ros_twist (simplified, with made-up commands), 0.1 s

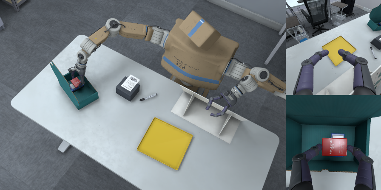R 503 -611 84, 34 -15 -93, -41 -91 -1, 64, tips 0 -37 146, 0 44 147. L 417 225 332, 68 -45 -57, -55 -83 0, 25, tips 0 21 146, 0 -20 146. Base. Camera 1229 188 1602, -48 -21 -85, -48 87 5

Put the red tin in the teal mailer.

right_twist: {linear: {x: 0.000, y: -0.002, z: -0.096}, angular: {x: 0.00, y: 0.00, z: 0.00}}
right_gripper: {position: 0.050}
right_thumb: {thumb_x: 0.000, thumb_y: 0.000, thumb_z: 0.000}
right_index: {index_x: 0.000, index_y: 0.000, index_z: 0.000}
left_twist: {linear: {x: 0.002, y: -0.004, z: 0.000}, angular: {x: 0.00, y: 0.00, z: 0.00}}
left_gripper: {position: 0.025}
left_thumb: {thumb_x: 0.000, thumb_y: 0.000, thumb_z: 0.000}
left_index: {index_x: 0.000, index_y: 0.000, index_z: 0.000}
cmd_vel: {linear: {x: 0.000, y: 0.000}, angular: {z: 0.00}}
